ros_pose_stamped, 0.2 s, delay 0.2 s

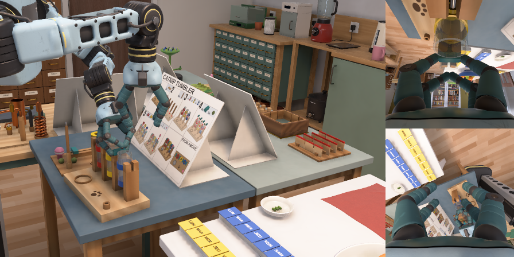R 403 -339 331, 0 1 -100, -100 4 0, 45, tips 18 -31 131, 19 30 131, -19 31 131, -19 -30 131. L 351 -118 164, 29 -55 -78, 88 48 -2, 32, tips 18 23 130, 19 -25 131, -19 -5 125, -19 5 125. Base. Camera 361 -1252 661, 16 92 -36, 99 -16 4
right_pose: {position: {x: 0.4030, y: -0.3388, z: 0.3308}, orientation: {x: -0.694, y: 0.720, z: 0.001, w: 0.004}}
right_gripper: {position: 0.0450}
right_thumb: {thumb_x: 0.0182, thumb_y: -0.0309, thumb_z: 0.1305}
right_index: {index_x: 0.0186, index_y: 0.0303, index_z: 0.1307}
right_middle: {middle_x: -0.0186, middle_y: 0.0307, middle_z: 0.1308}
right_ring: {ring_x: -0.0186, ring_y: -0.0302, ring_z: 0.1306}
left_pose: {position: {x: 0.3509, y: -0.1182, z: 0.1635}, orientation: {x: 0.477, y: 0.815, z: -0.176, w: 0.278}}
left_gripper: {position: 0.0324}
left_thumb: {thumb_x: 0.0182, thumb_y: 0.0234, thumb_z: 0.1298}
left_index: {index_x: 0.0186, index_y: -0.0252, index_z: 0.1310}
left_middle: {middle_x: -0.0186, middle_y: -0.0048, middle_z: 0.1248}
left_ring: {ring_x: -0.0186, ring_y: 0.0048, ring_z: 0.1248}
base: {forward: 0.0000, left: 0.0000, turn_left: 0.000}

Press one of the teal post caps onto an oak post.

right_pose: {position: {x: 0.4041, y: -0.3396, z: 0.3304}, orientation: {x: -0.694, y: 0.720, z: 0.001, w: 0.004}}
right_gripper: {position: 0.0454}
right_thumb: {thumb_x: 0.0183, thumb_y: -0.0318, thumb_z: 0.1312}
right_index: {index_x: 0.0186, index_y: 0.0304, index_z: 0.1306}
right_middle: {middle_x: -0.0186, middle_y: 0.0312, middle_z: 0.1309}
right_ring: {ring_x: -0.0186, ring_y: -0.0301, ring_z: 0.1306}
left_pose: {position: {x: 0.3520, y: -0.1189, z: 0.1672}, orientation: {x: 0.476, y: 0.816, z: -0.176, w: 0.277}}
left_gripper: {position: 0.0179}
left_thumb: {thumb_x: 0.0186, thumb_y: -0.0094, thumb_z: 0.1139}
left_index: {index_x: 0.0186, index_y: 0.0239, index_z: 0.1000}
left_middle: {middle_x: -0.0186, middle_y: 0.0212, middle_z: 0.1047}
left_ring: {ring_x: -0.0186, ring_y: -0.0212, ring_z: 0.1047}
base: {forward: 0.0000, left: 0.0001, turn_left: 0.000}
